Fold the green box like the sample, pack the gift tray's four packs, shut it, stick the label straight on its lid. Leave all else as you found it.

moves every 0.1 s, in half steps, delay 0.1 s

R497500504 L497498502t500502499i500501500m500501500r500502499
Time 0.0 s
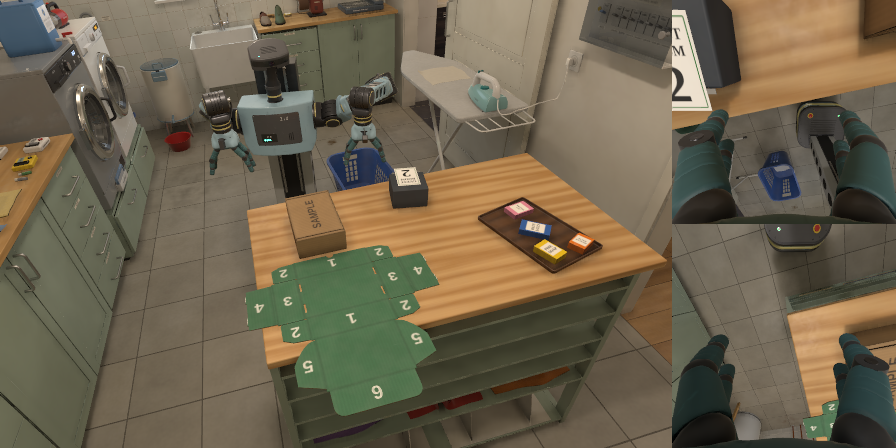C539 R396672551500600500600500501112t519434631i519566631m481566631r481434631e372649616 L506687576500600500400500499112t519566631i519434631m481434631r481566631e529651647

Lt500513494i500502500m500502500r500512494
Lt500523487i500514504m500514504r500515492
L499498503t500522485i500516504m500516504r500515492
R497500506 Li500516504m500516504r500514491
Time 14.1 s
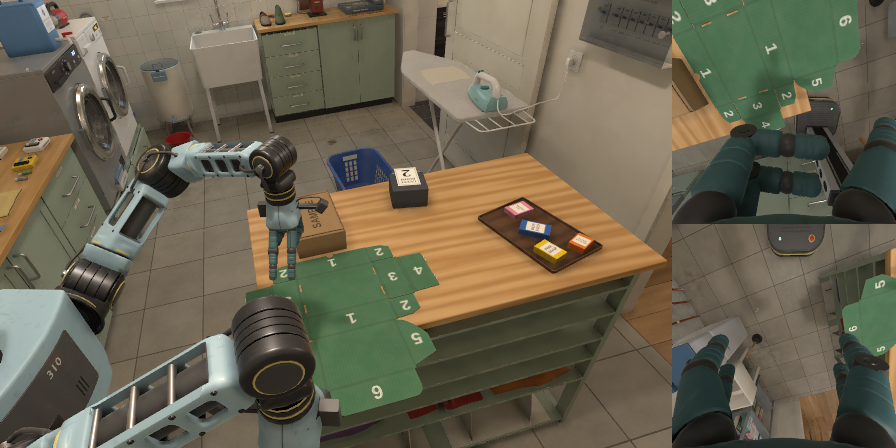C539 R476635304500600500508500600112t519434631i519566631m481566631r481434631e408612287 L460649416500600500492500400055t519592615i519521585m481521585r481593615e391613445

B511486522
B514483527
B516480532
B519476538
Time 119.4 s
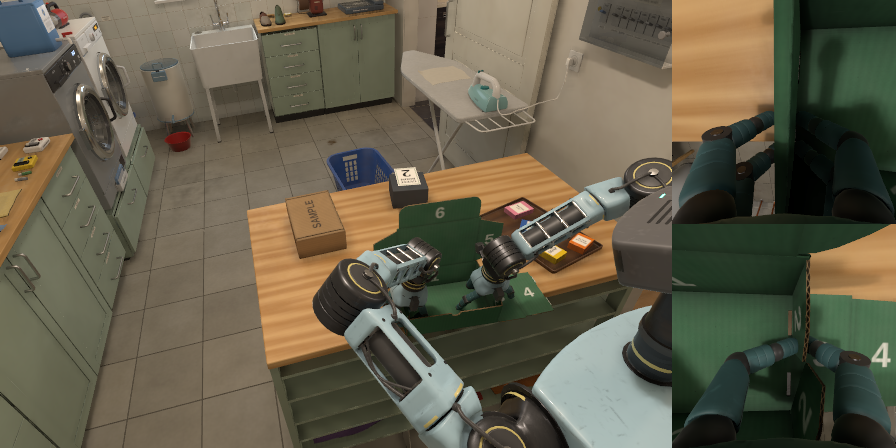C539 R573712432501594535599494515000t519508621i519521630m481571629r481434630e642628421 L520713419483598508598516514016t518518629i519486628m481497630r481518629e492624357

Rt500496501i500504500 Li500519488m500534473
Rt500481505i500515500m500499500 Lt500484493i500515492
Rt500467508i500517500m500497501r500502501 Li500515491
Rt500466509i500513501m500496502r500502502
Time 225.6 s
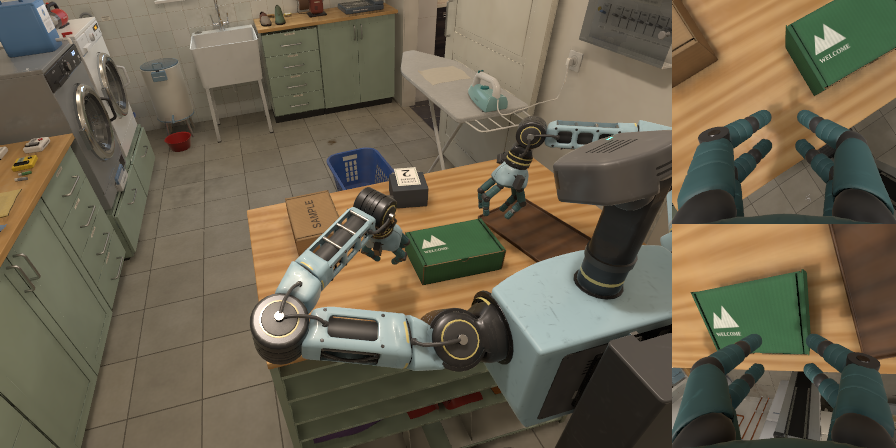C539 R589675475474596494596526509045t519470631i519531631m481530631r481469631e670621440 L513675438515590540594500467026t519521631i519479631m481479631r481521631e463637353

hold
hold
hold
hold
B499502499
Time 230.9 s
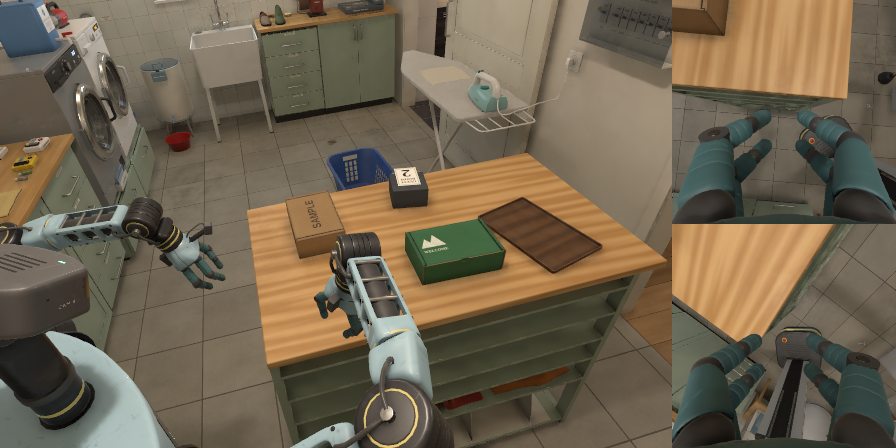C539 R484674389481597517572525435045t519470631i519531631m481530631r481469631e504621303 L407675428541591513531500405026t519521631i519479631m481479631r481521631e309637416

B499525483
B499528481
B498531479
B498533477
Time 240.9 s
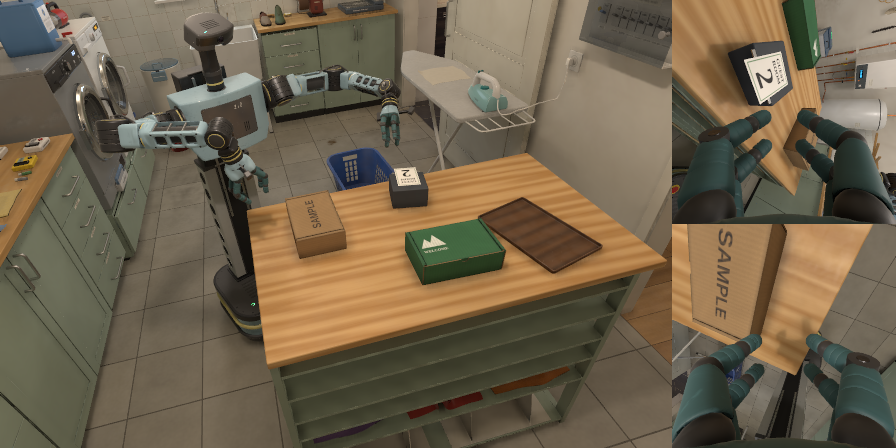C539 R419674513521597514419525447045t519470631i519531631m481530631r481469631e331621516 L533679591495548412482413454026t519521631i519479631m481479631r481521631e481654693

L534558467
L513558461
L500546468
L496528481
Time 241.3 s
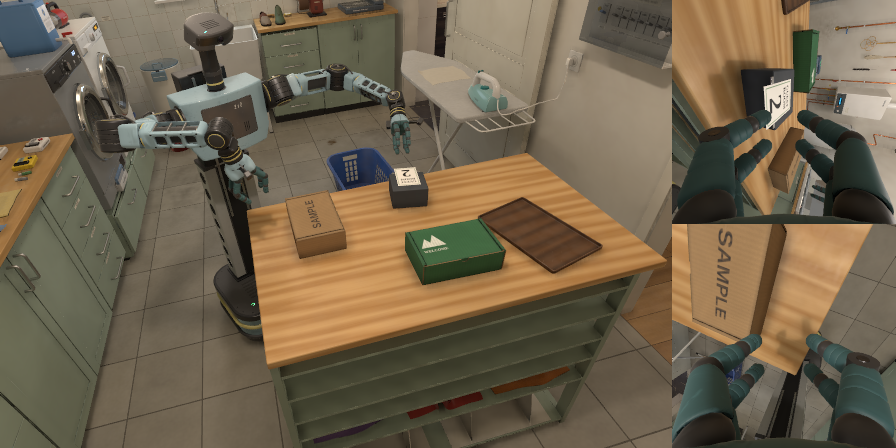C539 R419674513521597514419525447045t519470631i519531631m481530631r481469631e331621516 L542686587502540409501409460026t519521631i519479631m481479631r481521631e484651688

hold
hold
hold
hold
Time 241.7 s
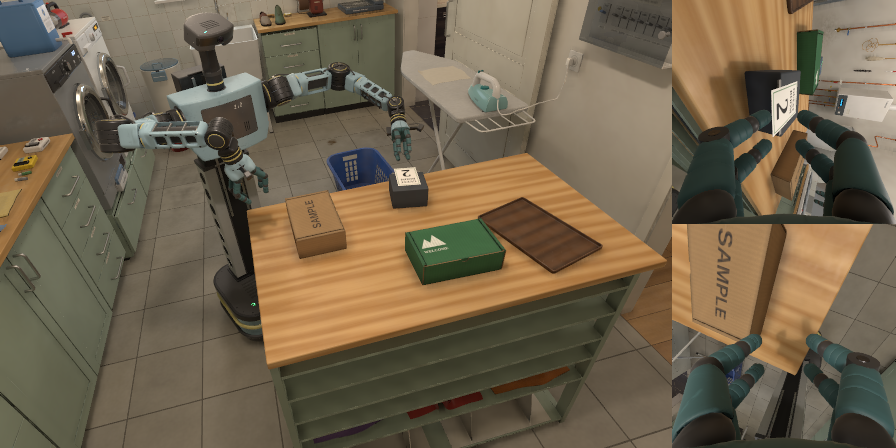C539 R419674513521597514419525447045t519470631i519531631m481530631r481469631e331621516 L542690585502541409501409459026t519521631i519479631m481479631r481521631e485650687

hold
hold
L495496498
L494494497
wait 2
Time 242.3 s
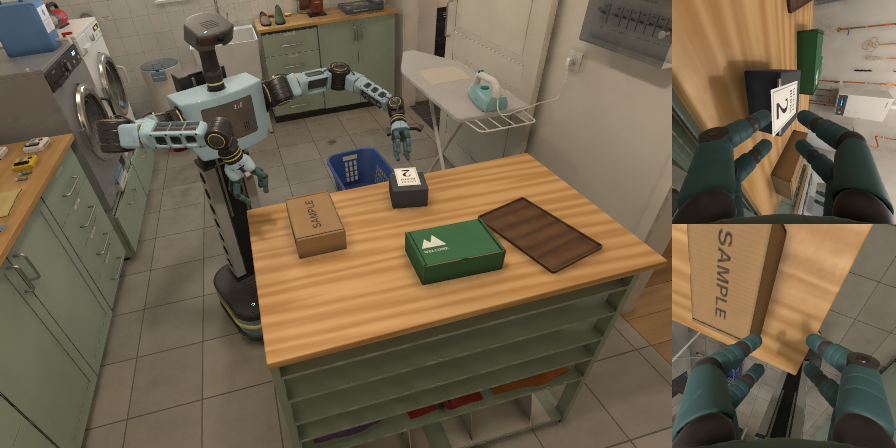C539 R419674513521597514419525447045t519470631i519531631m481530631r481469631e331621516 L541690585502541409501409459026t519521631i519479631m481479631r481521631e485650686

hold
hold
R488498495500504500500t500505500i500495500m500495500r500505500 L497516474t500494500i500504500m500505500r500494500
R481498490500508500500 L496536447
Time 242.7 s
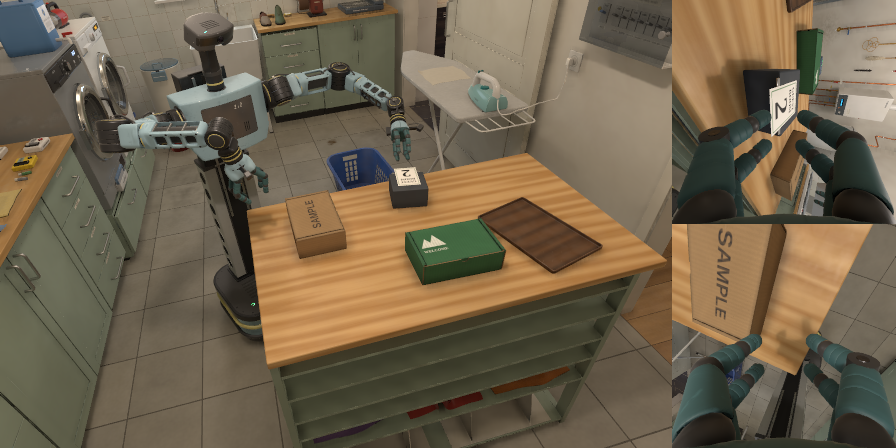C539 R419674513521597514419525448043t519470631i519530631m481530631r481470631e331621516 L541690584502541409501409459025t519520631i519480631m481479631r481520631e486650686

R475496484501512502500t500505500i500495500r500505500e490502499 L495546434t500494500i500504500m500505500e535480435
R471498482501512502500t500505500i500495500m500495500r500505500e480500502 L495542438t500494500i500504500m500505500r500494500e530492440
R471496482499512503500t500502499i500497499m500497499r500503499 L494528457500500500500t500494500i500504500m500505500r500494500e520498457
R471496484498512501500t500506498i500491498m500491498r500509498 Lt500494500i500499500m500499500r500494500e511500475
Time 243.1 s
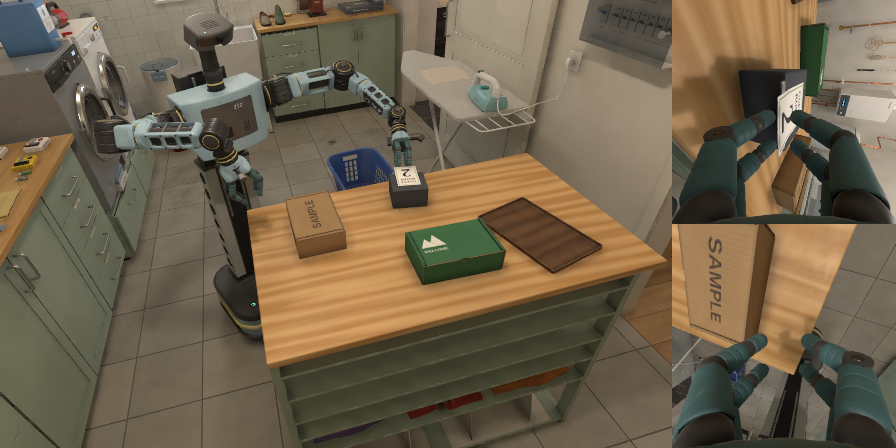C539 R415674510521597512415525453031t519477631i519524631m481524631r481475631e327621516 L541697574502541409501409459011t519512631i519485631m481485631r481513631e491647677

R471494484498512501500t500502500i500497500m500498500r500503500 Lt500494500m500498500r500494500
R470494483499514503500t500505499i500492498m500493498r500507498 L497500499t500494500r500494500
R470496483501514502500t500498501i500502501m500502501r500498501 Lr500494500
R471496482501514502500 Lt500497499i500506499m500506499r500495498
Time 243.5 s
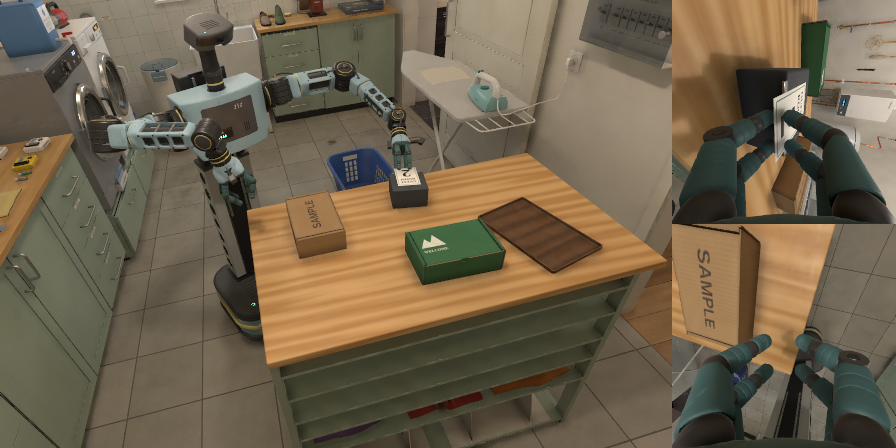C539 R411673508521597510412524458022t519480630i519519630m481519630r481481630e324621516 L541698573502540409501409460007t519506631i519483631m481484631r481507631e491647676

R471496482501512502500 Lt500499500i500504500m500505500r500498500
R471496482499512503500 L498496501i500504500m500505500
R471496482498512501500 L497490504i500503500m500504500
R472496483498512501500 L497480506i500504501m500505500
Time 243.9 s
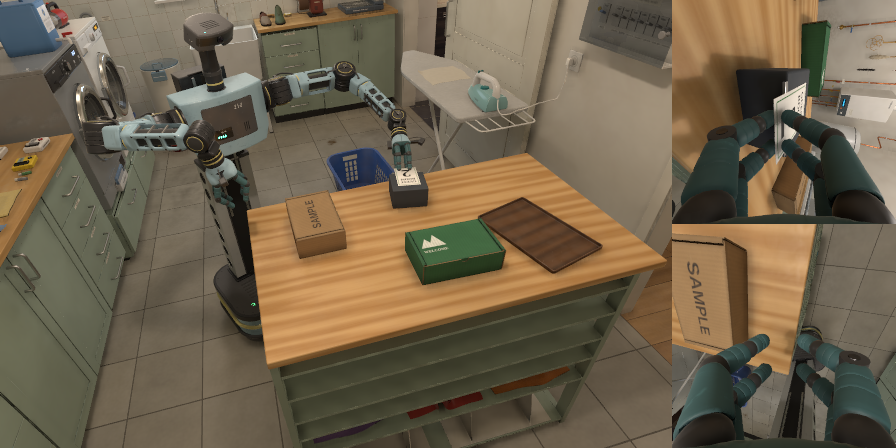C539 R407673505521597509409523465028t519478631i519522631m481522631r481478631e321622517 L541698573502541409501409459002t519505631i519487631m481488631r481505631e491647676

R471496484499514503500 L496468514m500505500
R471496484499514503500 L497454523i500504500m500506499
R471496484499514503500 L495438532i500506499m500502499
R471494484498512501500 L491428533t500495498i500506497m500506497r500493497
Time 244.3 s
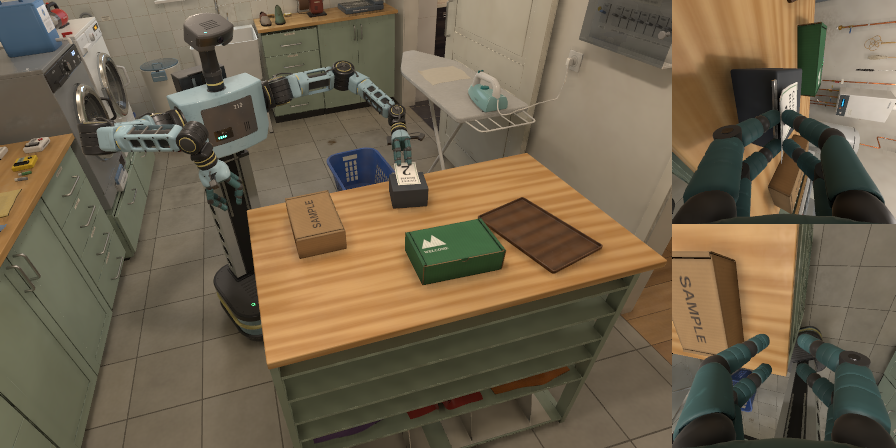C539 R402672502521598507406522473028t519478631i519522631m481522631r481478631e317623517 L541691576502541409501409459000t519505632i519490631m481491632r481506632e489647680

R471496482501512502500 L459436505500504500500t500491496i500511495m500512494r500486493
R471496482501512502500 L425448468500506500500t500488493i500515492m500517491r500482490
R470496480501514502500 L396458441500508500500t500489494r500483491
R471496482498514501500 L383462430500508500500
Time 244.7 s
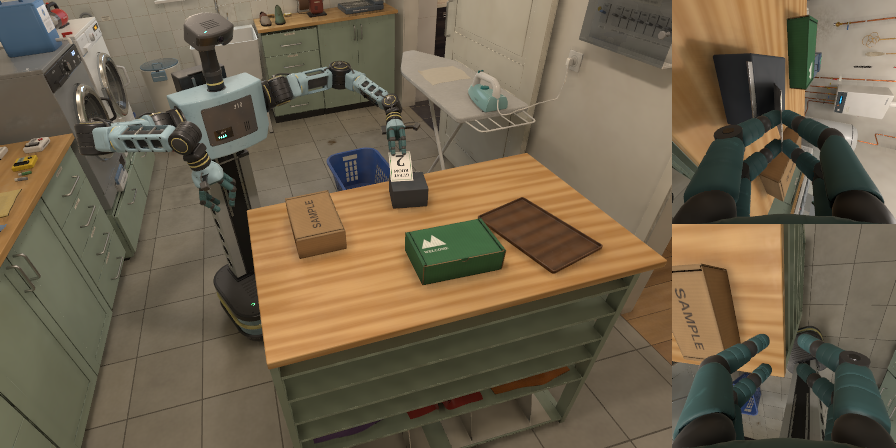C539 R398672499520598506404521479028t519478631i519522631m481522631r481478631e314623518 L532683573500541409500409459000t519503630i519491631m481492631r481504631e487648685

R471496482498512501500 L378464426498508501500m500516492
R472496483499512503500 L377464427498508501500
R472496483499512503500 L377466427498508501500
R472496483499514503500 L377468427498510501500
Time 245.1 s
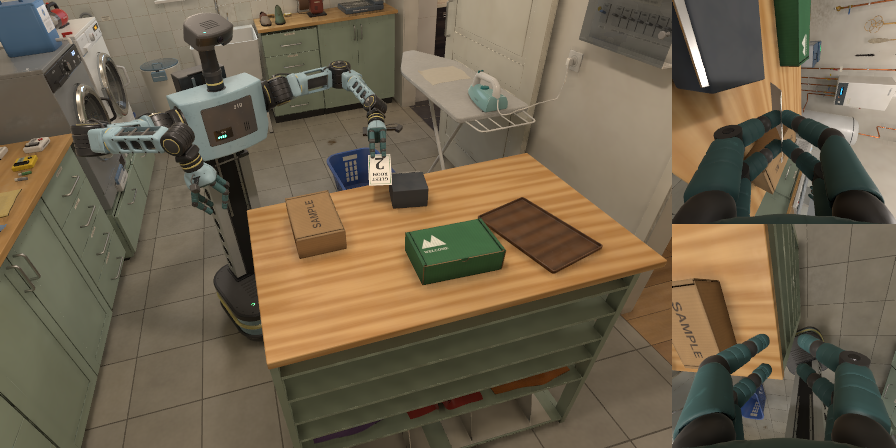C539 R394671496520598504403520486028t519478631i519522631m481522631r481478631e311624519 L513677561497541409498409459000t519503630i519491631m481492631r481503631e488647683

R471496482500514500500 L376476425498510501500
R472496483500512500500 L374484426498510501500
R472496483499512503500 L374492426497508499500e525468434
R471496484499512503500 L374496426497508499500e524468425
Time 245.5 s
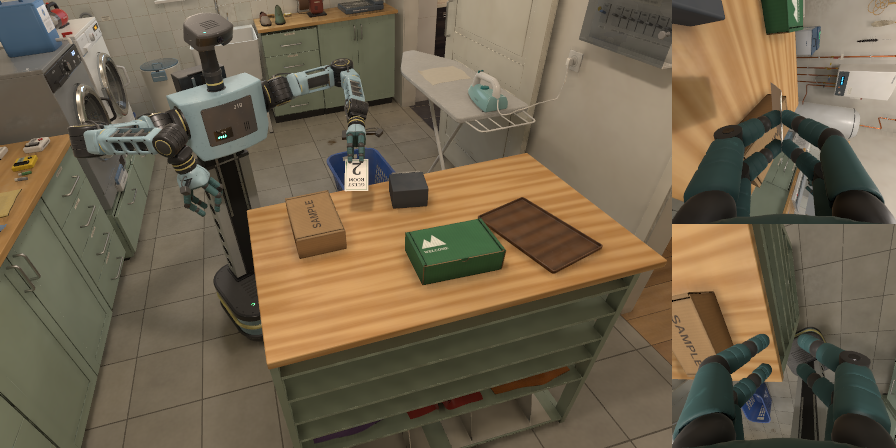C539 R390671492520598503402520493028t519478631i519522631m481522631r481478631e308625519 L493674549492541409496409460000t519503630i519491631m481492631r481503631e491642675

R472496483499514503500 L373496424498510501500e524476411
R472496483499514503500 L373496424498510501500e522486403
R472496483499514503500 L373496424498510501500e519502398
R472496483501512502500 L373496424497508502500e515512395
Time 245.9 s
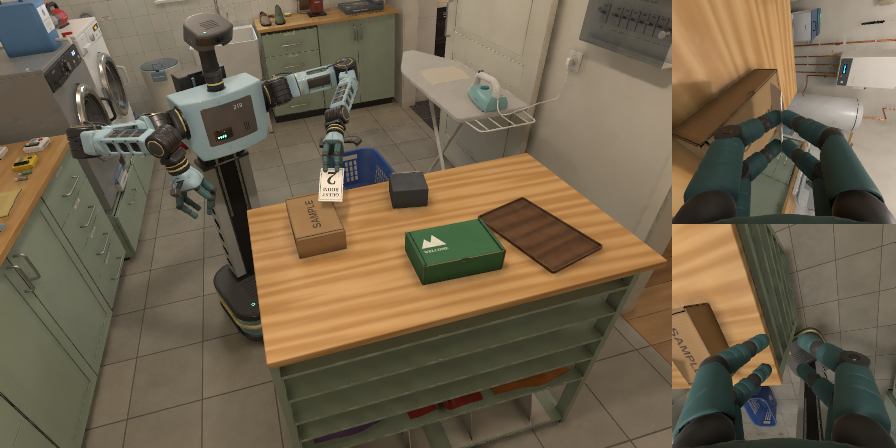C539 R386670490518598501402518500028t519478631i519522631m481522631r481478631e306626520 L475674538488540409494409460000t519503630i519491631m481492631r481503631e494640665

R472494483500512500500e490498506 L376496425497508502500e508520388
R472494483498512501500 L376496425497508502500e499522379
R472494483498512501500 L377496424e492520379
R473496485499514503500 L377496424498506501500
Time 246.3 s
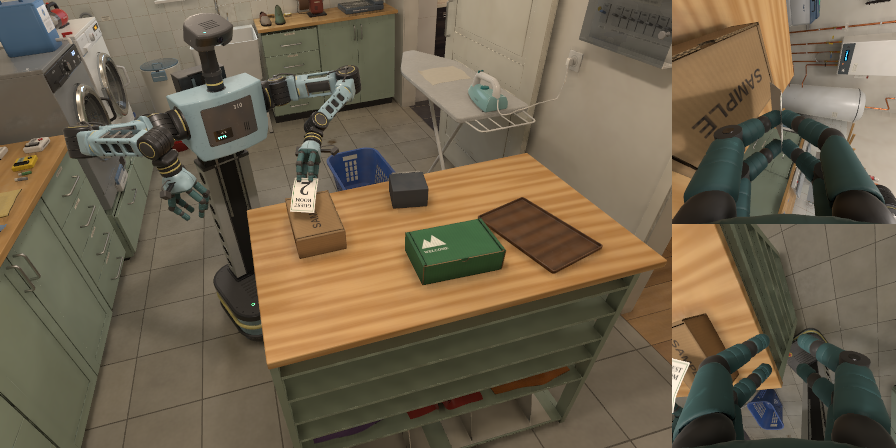C539 R381669486518598499402518507028t519478631i519522631m481522631r481478631e303626521 L453674524483539410493408461000t519503630i519491631m481492631r481503631e495642642

R473496485499514503500 L377496424498508501500
R472496483499514503500 L378496426498508501500e460514376
R473494485499512503500 L378496426497508499500e452514378
R473496485501512502500 L378498426497508499500e440510380
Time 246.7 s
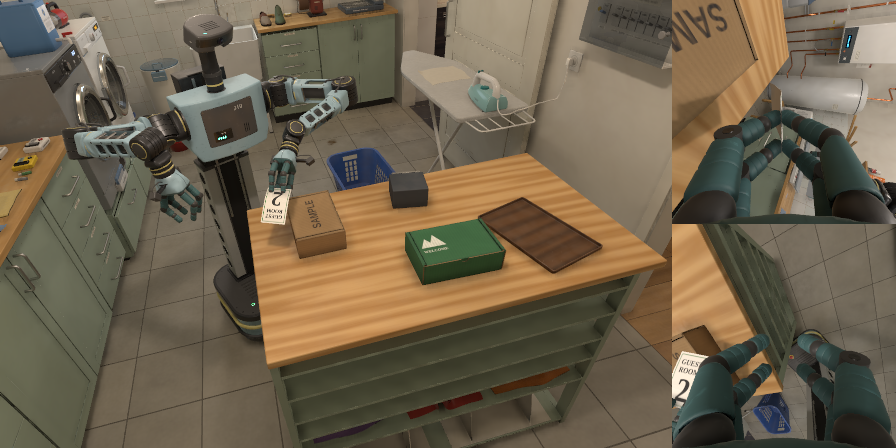C539 R377669483516599498402516515028t519478631i519522631m481522631r481478631e302627522 L433674511478539410491408462000t519503630i519491631m481492631r481503631e490645622

R473494485501512502500 L378498426497508499500e431508385
R473496485499514503500 L378500426
R475494484498514501500 L380496425498506501500
R475496484498512501500 L381498427500508500500e409508407
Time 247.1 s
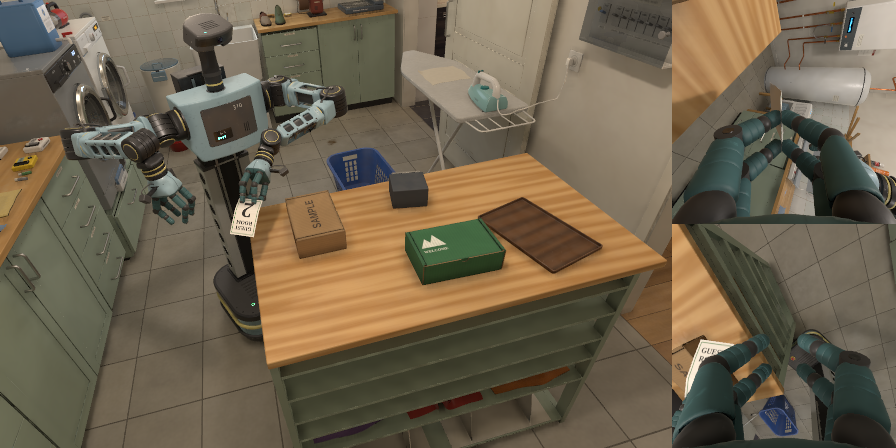C539 R372668480515599497404516522028t519478631i519522631m481522631r481478631e300627522 L412673499474538411490408463000t519503630i519491631m481492631r481503631e478646604

R476494486499512503500 L381498427500508500500e397504411
R474494487499512503500 L385496429497508499500e393498420
R474494487499514503500 L407498444
R476496486499512503500 L436498460
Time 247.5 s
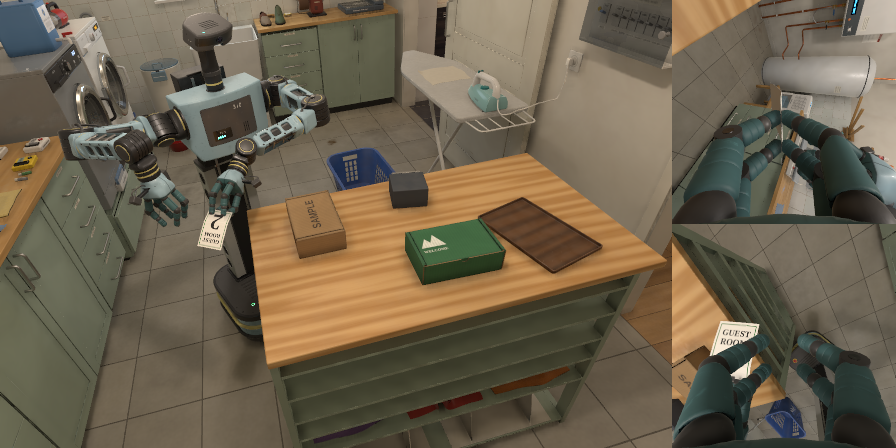C539 R368668477514599496405515528028t519477631i519522631m481522631r481478631e299628523 L393673487470538412488407464000t519503630i519491631m481492631r481503631e462646591

R483496491 L468498479
R492496498500504500500
R498498501500502500500 L499498498500500500500
R499498503 L501498502
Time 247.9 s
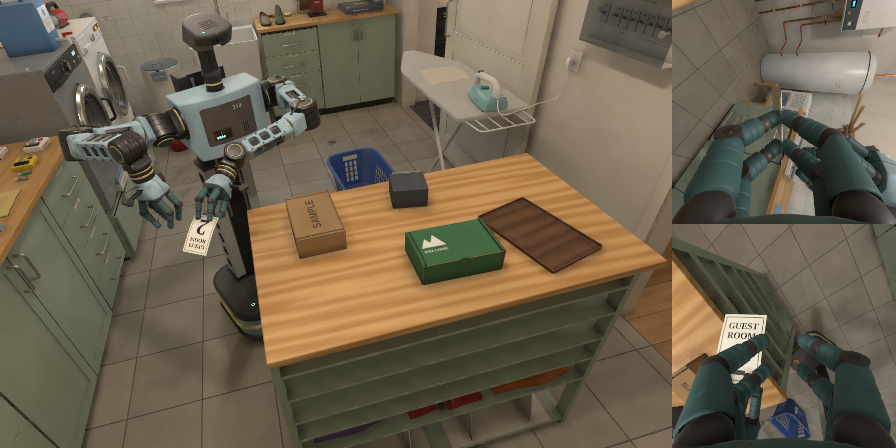C539 R366668476513599495406514532028t519477631i519522631m481522631r481478631e298628523 L389673484470537412488407465000t519503630i519491631m481492631r481503631e458647588

hold
hold
hold
B500497502
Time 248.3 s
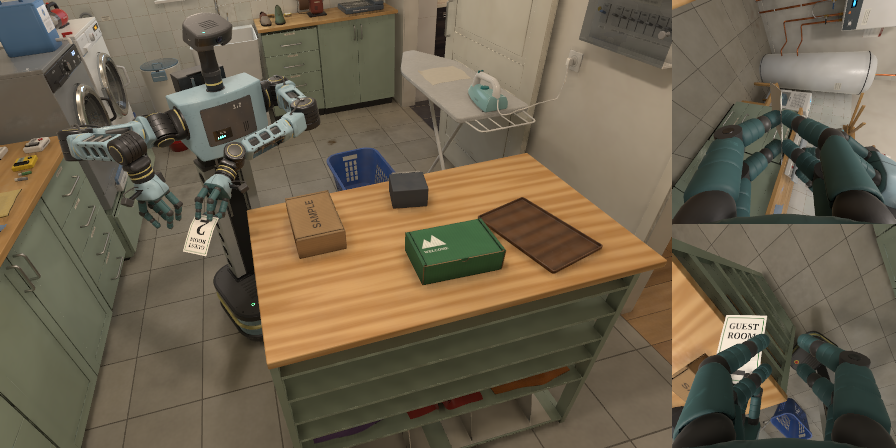C539 R366668476513599495406514532028t519477631i519522631m481522631r481478631e298628523 L389673484470538412488407464000t519503630i519491631m481492631r481503631e458646588

B500494505
B500490508
B500487509
B500485511
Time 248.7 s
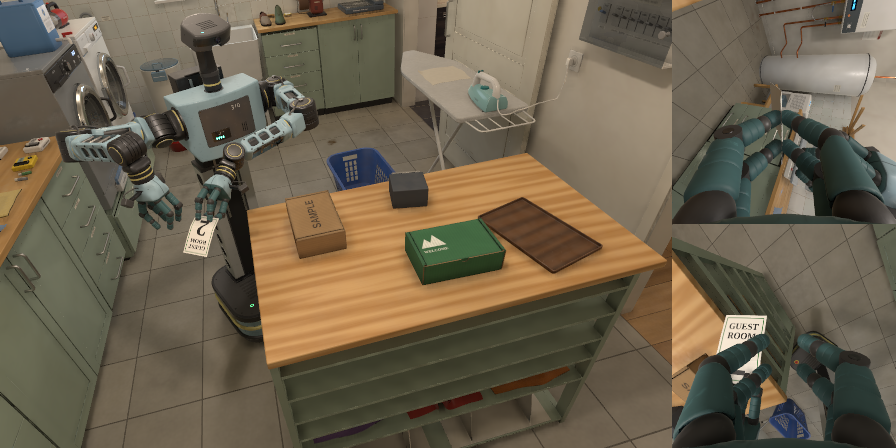C539 R366668473513599496406514530028t519477631i519522631m481522631r481478631e297628519 L389673482472538412489407464000t519503630i519491631m481492631r481503631e455646588

B500482514
B500479517
B500475519
B500473520
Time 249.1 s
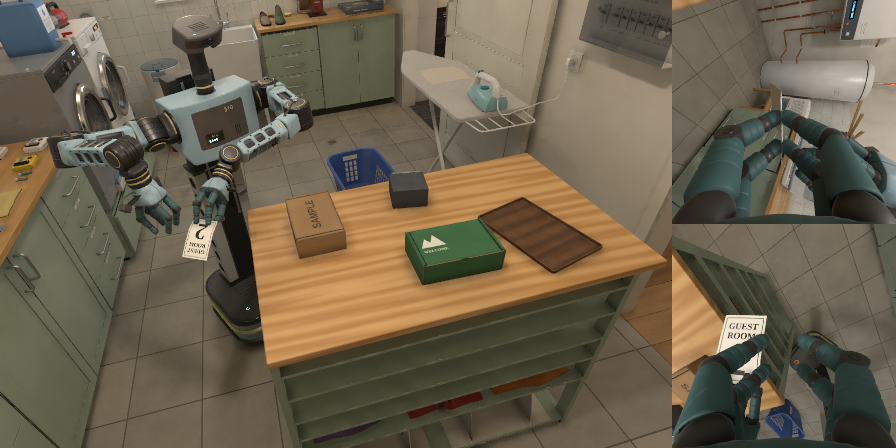C539 R366668469514599496404514526028t519477631i519522631m481522631r481478631e296628513 L389673478475538411490407464000t519503630i519491631m481492631r481503631e452646587

Lt500491496r500483491 B500470523
B500467525
B500464527
B501462529
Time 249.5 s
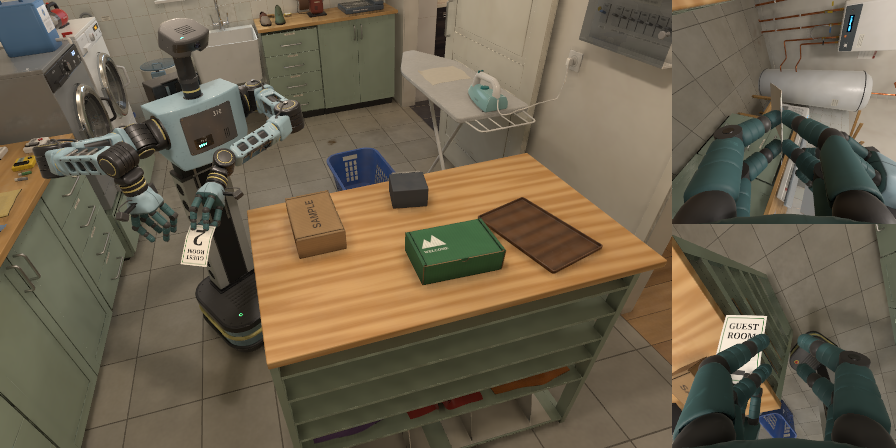C539 R367668459514599497403514518028t519477631i519522631m481522631r481478631e293628496 L389673471483538409493407463000t519503631i519492631m481492631r481503631e441646584

B501460531
B501457533
B501455534
B501453536
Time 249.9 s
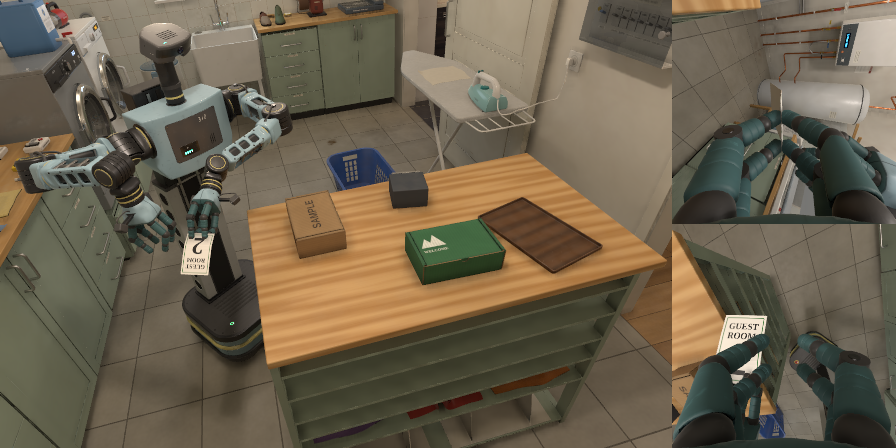C539 R370668448514599499401514508028t519477631i519522631m481522631r481478631e292628478 L390673462492538408497407463000t519503631i519492631m481492631r481503631e431646580

B501451538
B501448540
B501446541
B501445542
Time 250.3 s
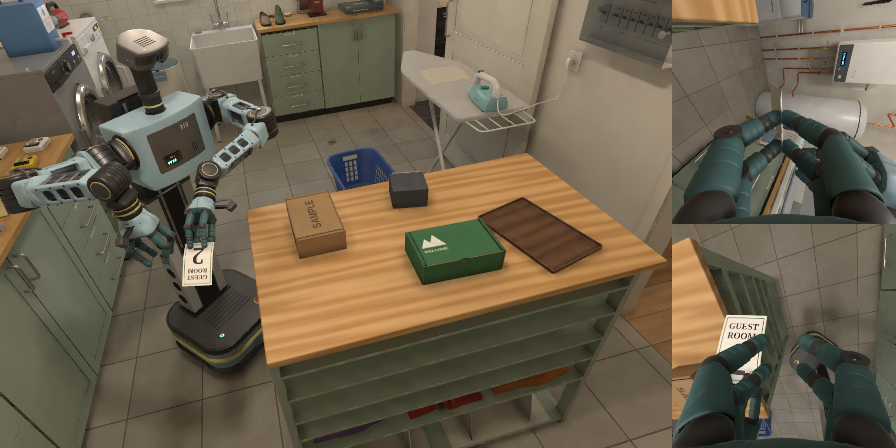C539 R374668435514599500401514496028t519477631i519522631m481522631r481478631e294628455 L393673451503538407502407462000t519503631i519492631m481492631r481503631e419646573

B501444543
B502442544
B502440545
B502439546
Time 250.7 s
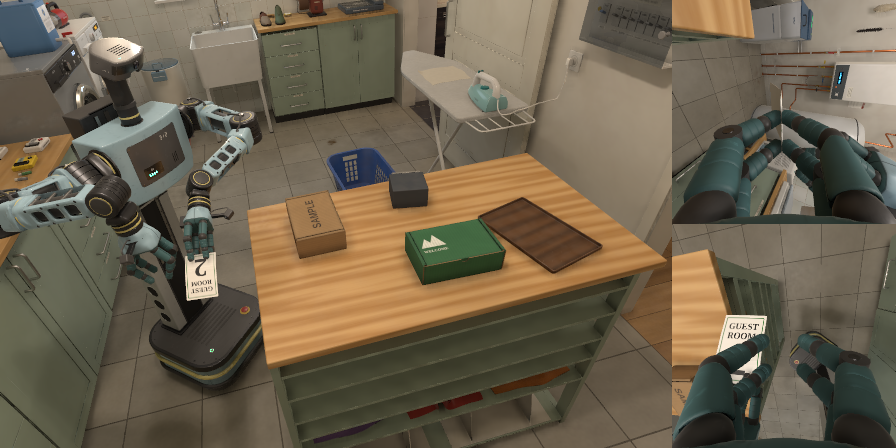C539 R379668423514599502402514484028t519477631i519522631m481522631r481478631e297628436 L396673441514538408506407463000t519503631i519492631m481492631r481503631e410646567

B501438547
B502437548
B502437549
B502436549
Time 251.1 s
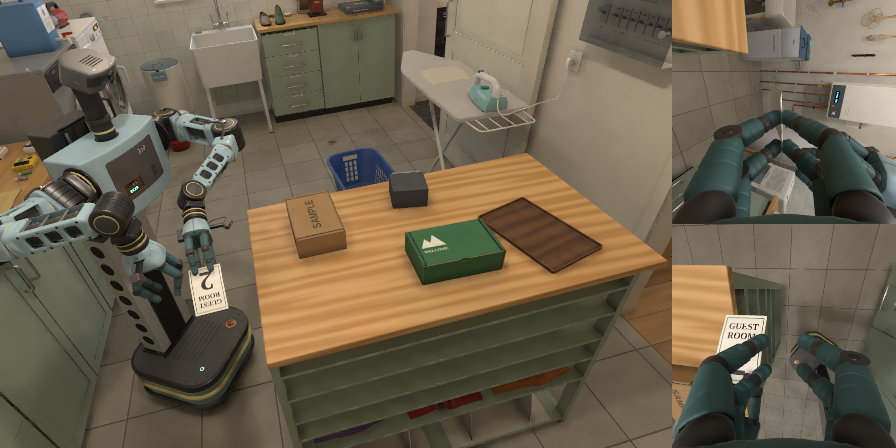C539 R389668407514599504406514469028t519477631i519522631m481522631r481478631e307628404 L403673428529538412512407464000t519503631i519492631m481492631r481503631e394646552

B502436549
B502435550
B502435550
B502435550
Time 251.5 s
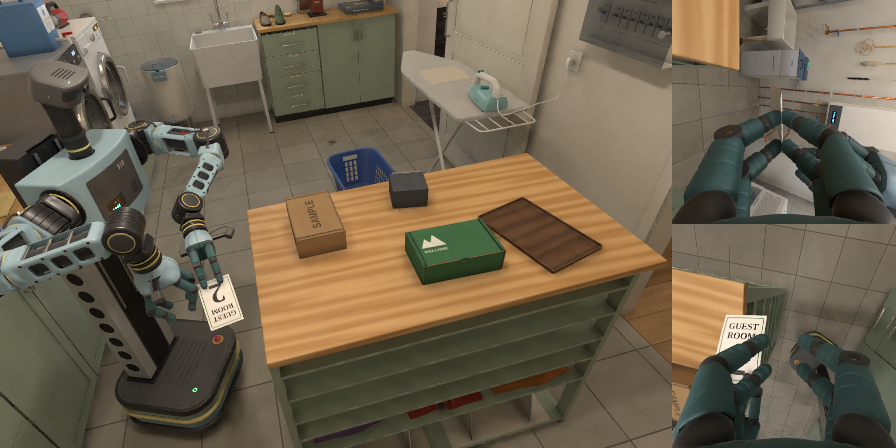C539 R400668396513599506411514456028t519478631i519522631m481522631r481478631e317628385 L410673418541538417517407466000t519503631i519492631m481492631r481503631e386646542

B502435549
B502435549
B502436549
B502437549
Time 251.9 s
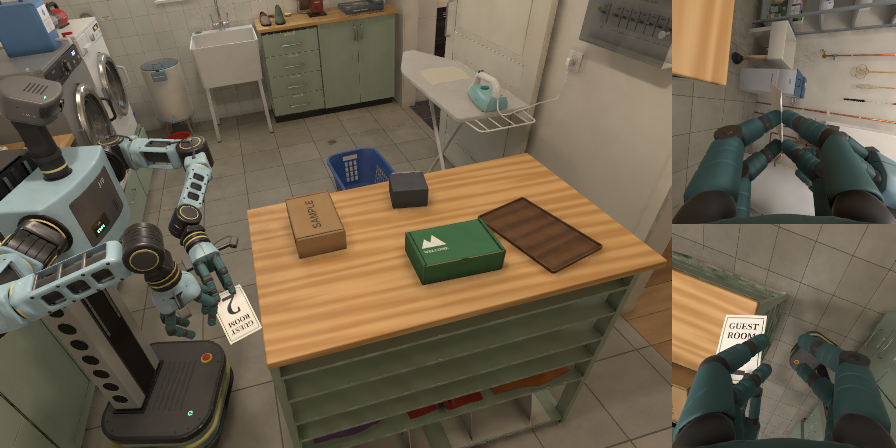C539 R415668383511599508420514442028t519478631i519522631m481522631r481478631e337628355 L421673407554538425522407470000t519503631i519492631m481492631r481503631e375646523

B502437548
B502438547
B502439546
B501440546
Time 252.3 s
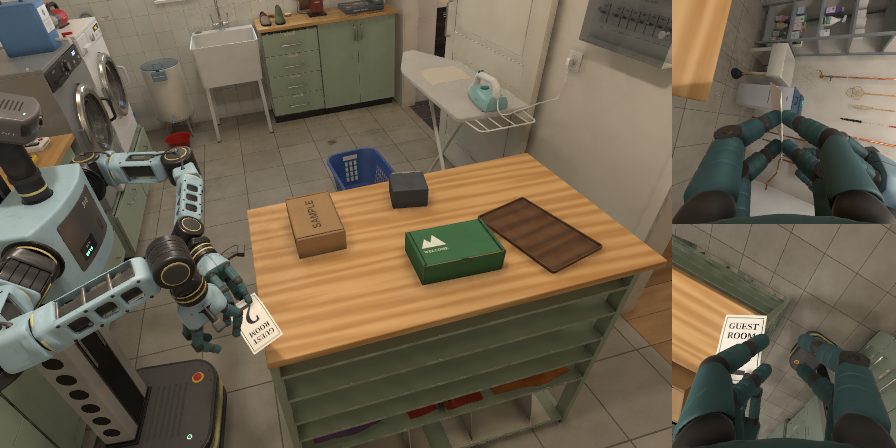C539 R429668375510599510429514431028t519478631i519522631m481522631r481478631e356628336 L432673399565538434526407473000t519503631i519492631m481492631r481503631e370646508

B501441545
B502443544
B502445542
B501446541
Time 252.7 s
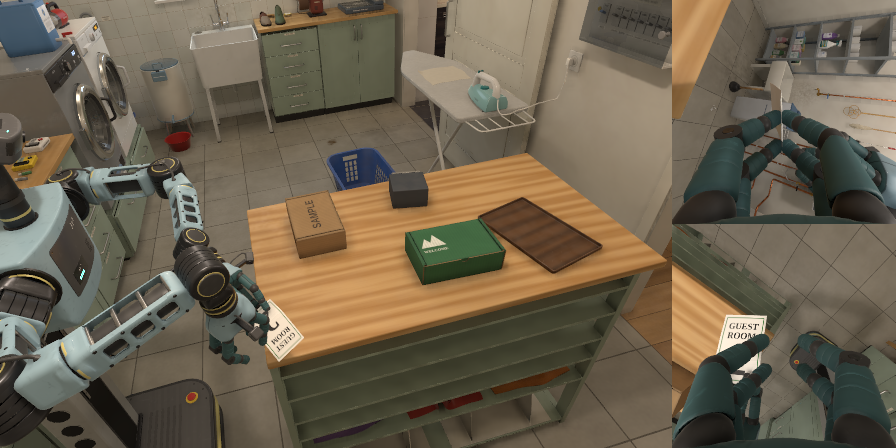C539 R441668370509599511438514423028t519477631i519522631m481522631r481478631e371628324 L442673394572538442529407476000t519503631i519492631m481492631r481503631e367646496

B501448540
B501450538
B501452536
B501454535
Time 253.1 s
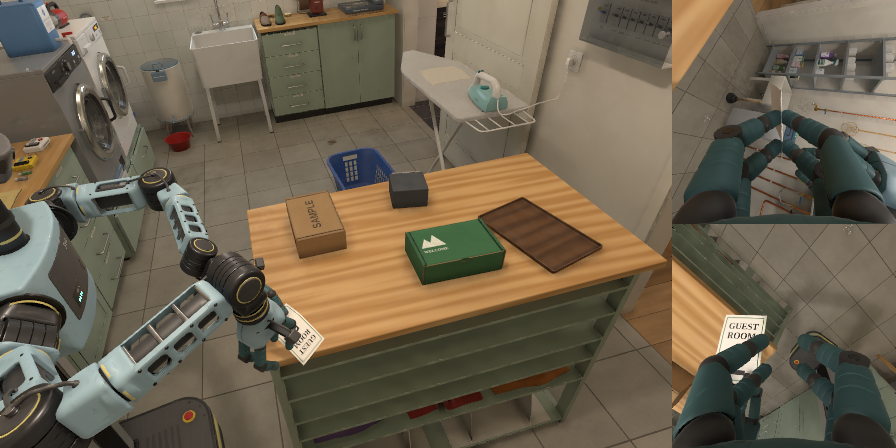C539 R456668365507599512449514415028t519477631i519522631m481522631r481478631e396628309 L453673390579538452532407481000t519503631i519492631m481492631r481503631e365646479

B501457534
B500459532
B500461529
B500464527
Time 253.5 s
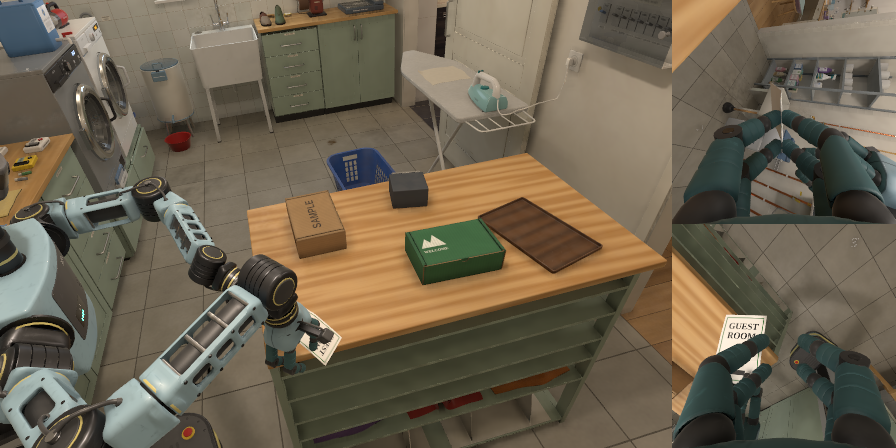C539 R466668364506599513457514411028t519477631i519522631m481522631r481478631e409628304 L461673388583538459534407484000t519503631i519492631m481492631r481503631e365646471

B501467526
B500469524
B500472521
B500475519
